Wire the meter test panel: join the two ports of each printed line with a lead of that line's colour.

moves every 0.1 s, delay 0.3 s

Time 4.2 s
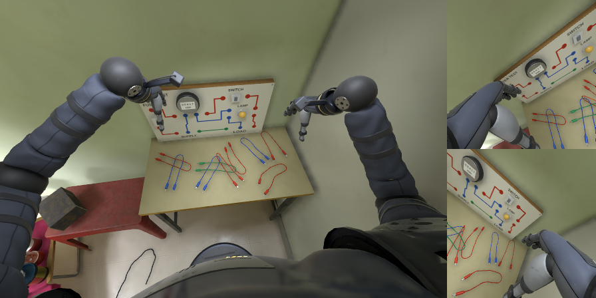C554 R560604351500600500481500598096t515488623i521606624m504606625r487607622l472604602e608604281 L448595353500600500519500402096t515512623i521394624m504394625r487393622l472396602e393580285 E490554

hold
R500502500 L500502500
R500507500e500507500 L500507500e500507500
R500514500e500515501 L500514500e500514500
R500520500e500520500 L500520500e500520500
R500524500e500522497 L500524500e500523499
R500524500e500522497 L500524500e500523499
R500521499e500521499 L500521500e500521499
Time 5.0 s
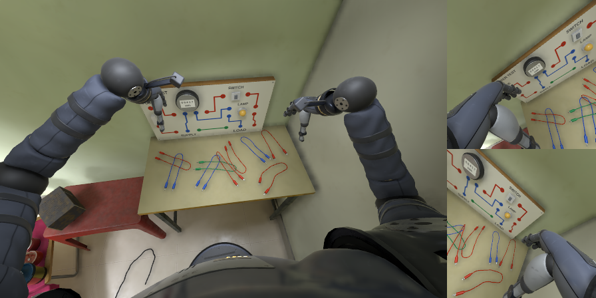C554 R560604351500600500481500598096t515488623i521606624m504606625r487607622l472604602e608603281 L448596353500600500519500402096t515512623i521394624m504394625r487393622l472396602e393579285 E490554

R500520499e500520500 L500520499e500520500
R500520500e500520500 L500520499e500520500
R500520500e500520500 L500520500e500520500
R500519500e500519501 L499519500e500519500
R500520500e500520500 L500520500e500520500
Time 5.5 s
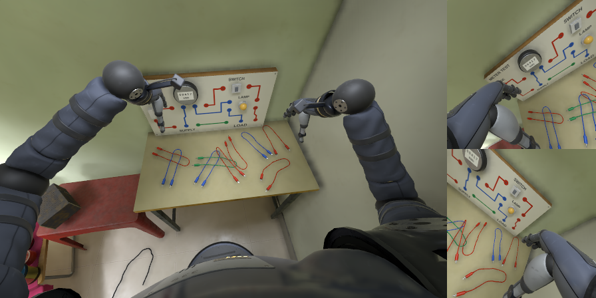C554 R560605351500600500481500598096t515488623i521606624m504606625r487607622l472604602e608604280 L448597353500600500519500402096t515512623i521394624m504394625r487393622l472396602e393579285 E490554

R500520500e500520500 L500520500e500520500
R500519500e500520501 L500520500e500520500
R500519500e500520501 L500519500e500520500
R500516500e500519503 L500516500e500518501
R499510500e500514504 L500510500e500513502
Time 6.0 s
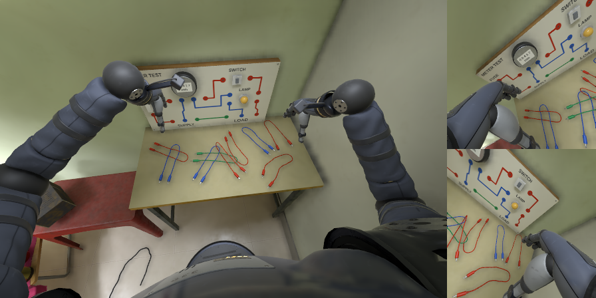C554 R560605351500600500481500598096t515488623i521606624m504606625r487607622l472604602e608604280 L448597353500600500519500402096t515512623i521394624m504394625r487393622l472396602e392579285 E490554

Re500506503 Le500506501
R500500499
hold
hold
hold
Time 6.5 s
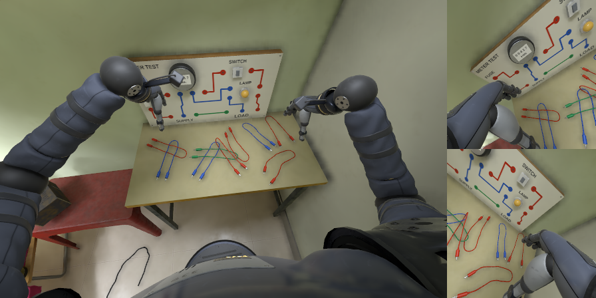C554 R560603351500600500481500598096t515488623i521606624m504606625r487607622l472604602e608604281 L448595353500600500519500402096t515512623i521394624m504394625r487393622l472396602e393580285 E490554

hold
Li499500500m500510500r500504501
Li497500500m500534493r500524499l501512505
Li495500500m501555471r501558481l505543504
Li495500500m502549457r502560455l507563481
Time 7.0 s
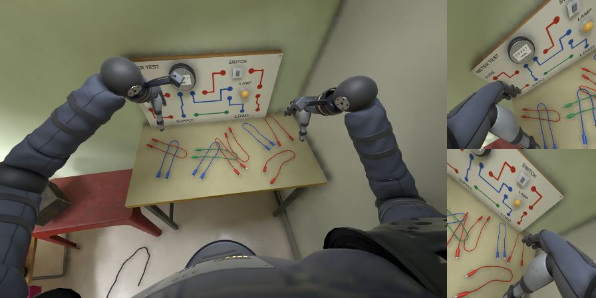C554 R560604351500600500481500598096t515488623i521606624m504606625r487607622l472604602e608604281 L448595353500600500519500402096t515512623i521394624m504394625r487393622l472396602e393580285 E490554

Lm502527461r502539451l505550456
Lm501508479l503523458
Lm500502493r501501488
Lm500501495l500499491
Lr501500498l500499496
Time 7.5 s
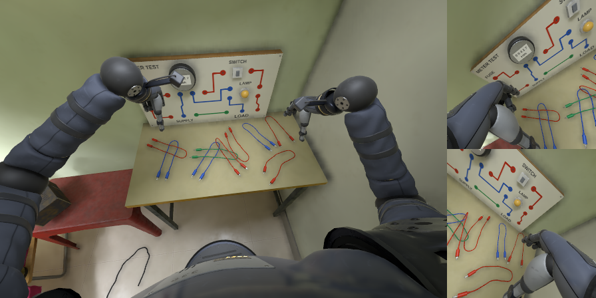C554 R560604351500600500481500598096t515488623i521606624m504606625r487607622l472604602e608604281 L448595353500600500519500402072t515512623i515395624m506455581r489460576l478462575e393580285 E490554

Rm500499500 Lr500500498l500499497
Ri498500500m500485500r500492501l500499501 Lr500499496
Ri496500500m500453485r500462496l502480507
Ri495500500m501445465r502437471l505448498 Lr500500498
Rm502458453r502446450l507437471 Lr500500499
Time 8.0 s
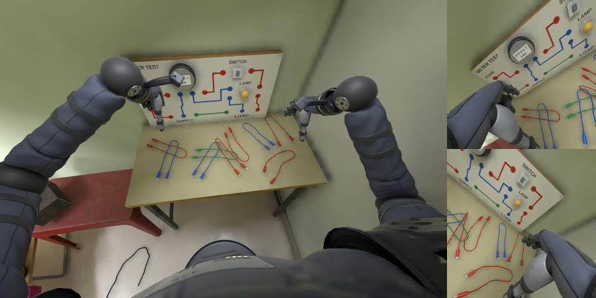C554 R560604351500600500481500598096t515488623i521606624m504606625r487607622l472604602e608604281 L448595353500600500519500402071t515512623i515395624m506457575r490461569l478461560e393580285 E490554

Ri498500500m502482464r502473451l505458452
Rr501495472
Rm501498494l500500482
hold
Rt500501500i500499500m500500499r500500499l501500498 Lt500498500i500504501
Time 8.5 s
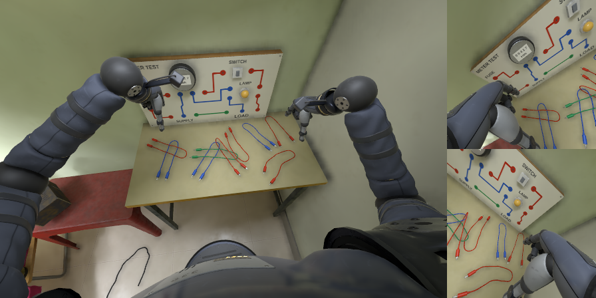C554 R560604351500600500481500598072t515488623i516604624m506545578r489540572l479537570e608604281 L448595353500600500519500402071t515512623i515395624m506457575r490460566l478461560e393580285 E490554

Rt500510501i500490501 L498503497500500498500t500490501i500516501
Rt500513501i500488501 L496506492501500495500t500487501i500517497
R500500500t500514499i499485495 L491512484503501491500t500487499i500514493
Rt500512493i500486488 L486518477504502486500t500488493i501513483
Rt500513486i500486483 L482522472504502483500t500487485i501511486
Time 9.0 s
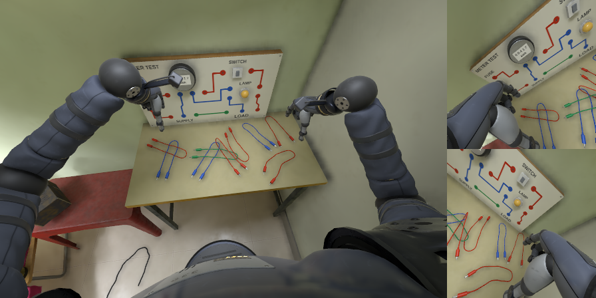C554 R560604351500600500481500598067t515491624i516602625m506544574r490540567l479538560e608604281 L448596353501600500519500402065t515509624i515401625m506457575r490460566l478461560e392580284 E490554

Rt500511485i501489488 L482524470505502482500t500489485i501510491
Rt501512489i501490494 L483525471506501482500t501488489i501509498
Rt501509496i500497500 L484526472508501483500t501488495i500505500
Rt501506497i501496498m500500499r500501498l500501498 L485527473511501485500t500496499i500501499
Rt501503499i501496500m500500501r500500499l500501500 L485527474513501486500t500496498i501507497m500500498r500500499l500500498
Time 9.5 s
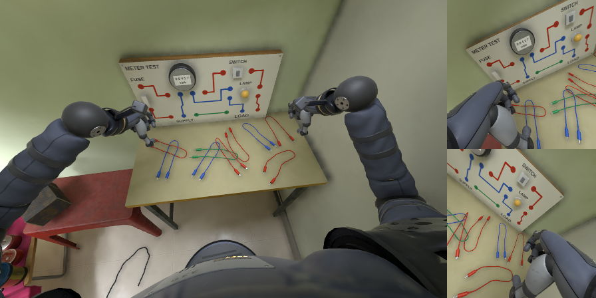C554 R560604351500600500481500598032t516513612i516577609m506544574r490540567l479539560e609604281 L442606341526596507516503401031t516487611i516424608m506457575r490460566l478461560e378589260 E490554

Rm500500501 L486527475513501486500t500500499i500502500m500499500r499500500l501500500
Rt500501500m500500501r500500501 L487526476512502486500t501499500r500500501
Rt500502500i500499500 L491522481509502489500t501499500i500500501m500500501r500500501
Rt500505499i501494498m500500498r500500499l500500499 L494515487506501492500t501494499i501506498m500500498r500500498l500500498
Rt500499500i499500500m500500499r500500499l500499500 L497508494503500495500t500498500i500499500m500501500r500500499l499500500
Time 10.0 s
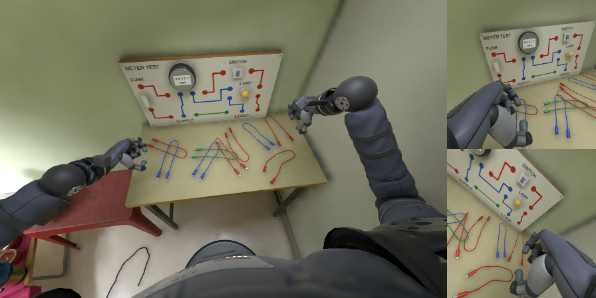C554 R560604351500600500481500598019t517522607i517569608m506544575r490540566l479539560e608604281 L434621326554580526517520404017t516477606i517433607m506456574r490460566l479461559e368584225 E490554

Rt500501500i499501500r500500501 Ll500500501
Rt500499500i499503501m500500501r500500501 Lm500500501r500500501l500500501
Lt500501500
hold
R498501500500499501500
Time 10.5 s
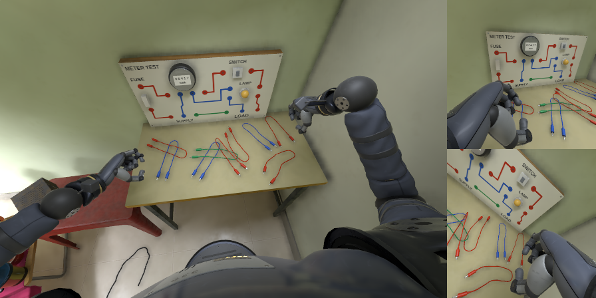C554 R560604351500600500481500598016t517525606i517568608m506544574r490540566l478539560e608604281 L431626321562572531519526405015t517474606i517432607m506457574r490460565l478461560e368581215 E490554

R492507499500497503500
R484515498500495508500e497510489
R475522496500492513500e495515482
R468526493501491518500e493519474
R464528490501492521500e491521467
R465527487502494524500e490520462
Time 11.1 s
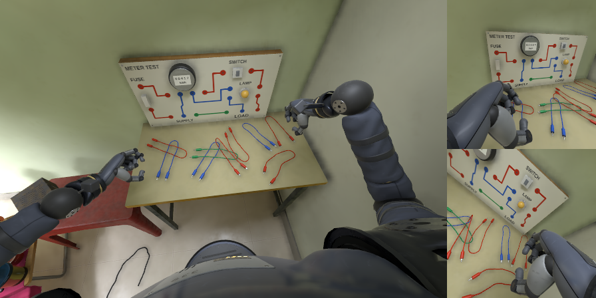C554 R556607350494600500477499597016t517525606i517569608m506544574r490540566l478539560e608606279 L432626321562572531519525405016t517475606i517431608m506457574r490460566l478461560e368581215 E490554

R469523486502497526500e491518458 L500500499
R476519487503500525500e491514458
R484514489503503522500e491511460
R491511490502505518500e492507465
R496508493501506514500e494504473
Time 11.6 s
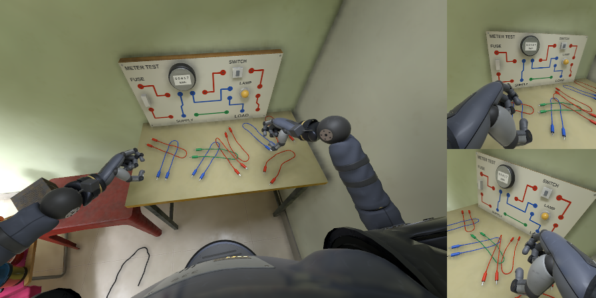C554 R536620345456590499468485593016t517525606i517569608m506544574r490540566l478539560e603616261 L432626321562572531519525405016t517475606i517431608m506457574r490460566l478461560e368581215 E490554

R499505496501504508500e496502483
R499503498500502504500e498501492
hold
R500500500500500500500
hold
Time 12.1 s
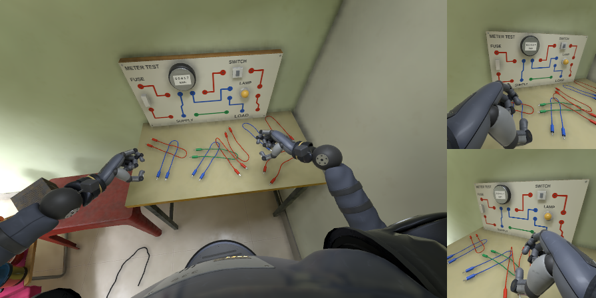C554 R531625340431572506481474595016t517525606i517569608m506544574r490540566l478539560e600620245 L431626321562572531519525405016t517475606i517431608m506457574r490460566l478461560e368581215 E490554

hold
B506500499
B518500495
B533500491
L499502505500500500500 B546499487
B554499485
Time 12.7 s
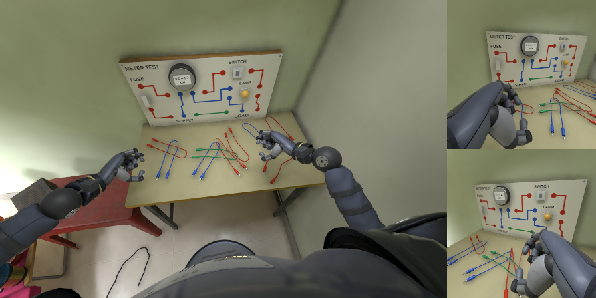C554 R530625341431572506482474595016t517525606i517569608m506544574r490540566l478539560e600620245 L431625321562572532519526405016t517475606i517431608m506457574r490460566l478461560e368581215 E490554

B555499486
B550500488
B541500490
B527500492
B511500496
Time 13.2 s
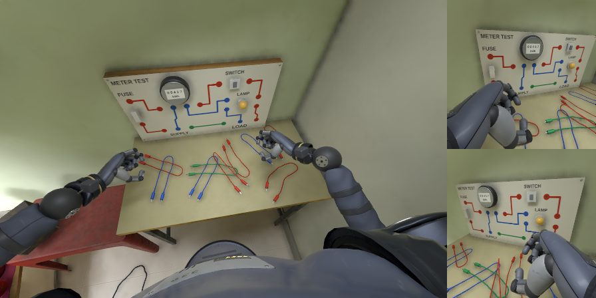C554 R531626340431572506482474595016t517525606i517569608m506544574r490540566l478539560e600620243 L431626321562572532519526405016t517475606i517431608m506457574r490460566l478461560e368581214 E490554

hold
hold
hold
hold
hold
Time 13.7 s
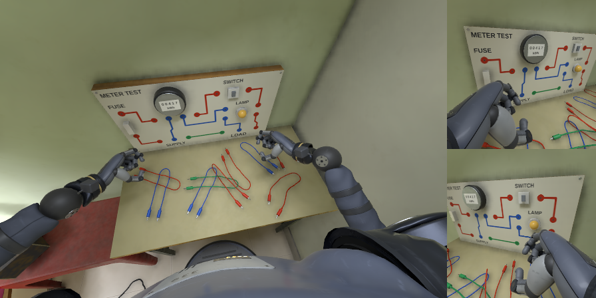C554 R531626340431572506482474595016t517525606i517569608m506544574r490540566l478539560e600620243 L431626321562572532519526405016t517475606i517431608m506457574r490460566l478461560e368581214 E490554

hold
hold
E502500
E515496
E533491
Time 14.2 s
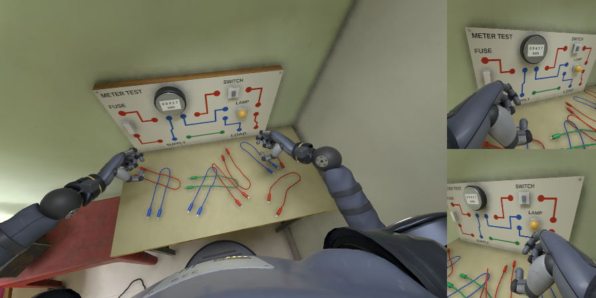C554 R531625340431572506482474595016t517525606i517569608m506544574r490540566l478539560e600620244 L431626321562572532519526405016t517475606i517431608m506457574r490460566l478461560e368581214 E490554

E544488
E537490
hold
hold
hold
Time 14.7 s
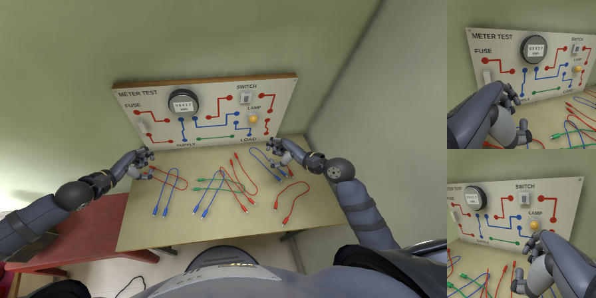C552 R542626336432572513492474596016t517525606i517569608m506544574r490540566l478539560e600620233 L441626327565572525509526404016t517475606i517431608m506457574r490460566l478461560e367581228 E496553

hold
hold
hold
L500501501499498500500
L499503502499494500500
L498506503498489500500
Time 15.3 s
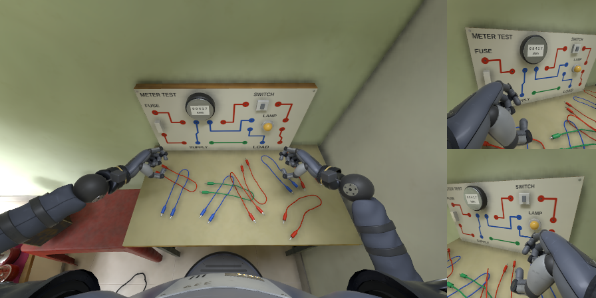C551 R550626332433572519499474597016t517525606i517569608m506544574r490540566l478539560e600621225 L449626331567572520501526403016t517475606i517431608m506457574r490460566l478461560e367582238 E500552

L496508505496485500500
L495509506496483499500
L494509507496482499500
L495509507495481500500
L495509507495481500500
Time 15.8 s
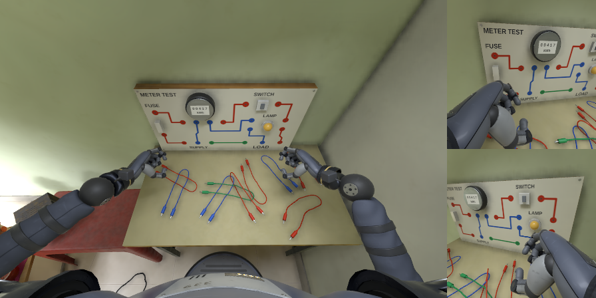C551 R550626332433572519499474597016t517525606i517569608m506544574r490540566l478539560e600621225 L447629334563572528519521404016t517475606i517431608m506457574r490460566l478461560e372593233 E500552

L496509507496481500500
L496509507496481500500
L496509507496481500500e534527503
L496510507496482500500e533523505
L496509507496482500500
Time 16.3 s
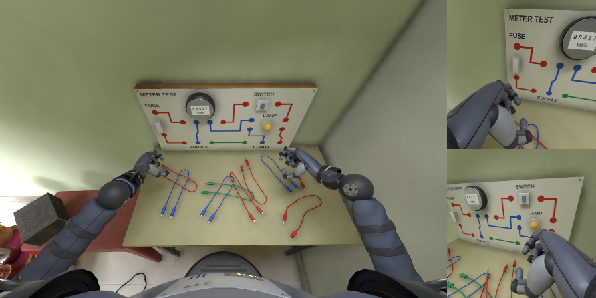C551 R550626332433572519499474597016t517525606i517569608m506544574r490540566l478539560e600621225 L444634338551575543551513415016t517475606i517431608m506457574r490460566l478461560e389613227 E500552

L495509507495482500500
L496509508495481500500
L496510508496481499500
L496510507496482499500
L496510507496482500500e529509516
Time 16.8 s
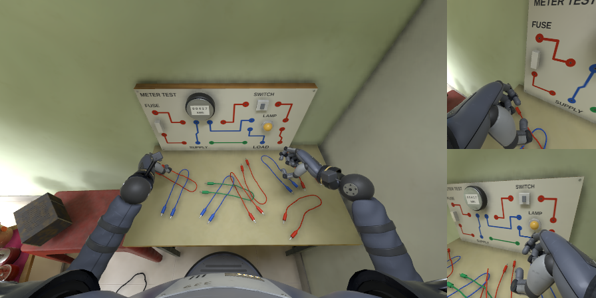C551 R550626332433572519499474597016t517525606i517569608m506544574r490540566l478539560e600621225 L440639342535578551577507437016t517475606i517431608m506457574r490460566l478461560e408626230 E500552

L496511507497481500500e528507517
L496512507497481500500e520504519
L496513507497481499500e508500522
L495513508498481499500e501498525
L495514508498481499500e499497527
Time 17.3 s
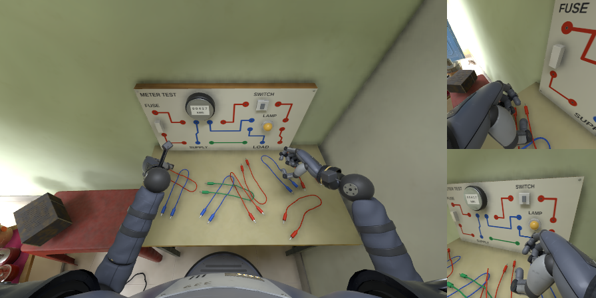C551 R550626332433572519499474597016t517525606i517569608m506544574r490540566l478539560e600621225 L437646346517582555595502468016t517475606i517431608m506457574r490460566l478461560e426632238 E500552

L495513508498481500500e499496528
L495512507498481500500e503495527
L496511507498481499500e513497524
L496508507498481499500
L497504507498482499500
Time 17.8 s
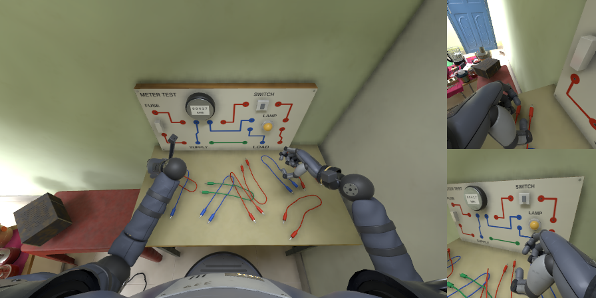C551 R550626332433572519499474597016t517525606i517569608m506544574r490540566l478539560e600621225 L435652350500583555600500500016t517475606i517431608m506457574r490460566l478461560e428631252 E500552

L497501507498482499500
L497502506498481499500
L496506507498481499500
L496512508498481499500
L495520509498482500500
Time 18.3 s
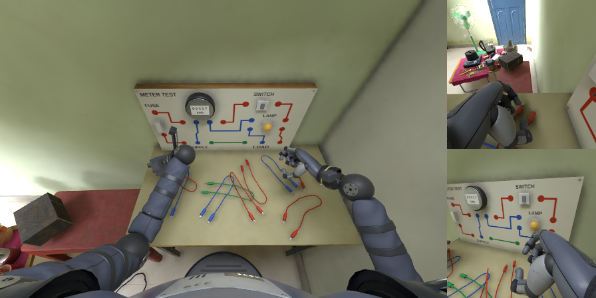C551 R550626332433572519499474597016t517525606i517569608m506544574r490540566l478539560e600621225 L431656354481585548593499538016t517475606i517431608m506457574r490460566l478461560e438629264 E500552

L495525509498484500500e508485527
L496522506499488499500e501487522
L497514504500492499500e499490515
L498507501500496500500
hold
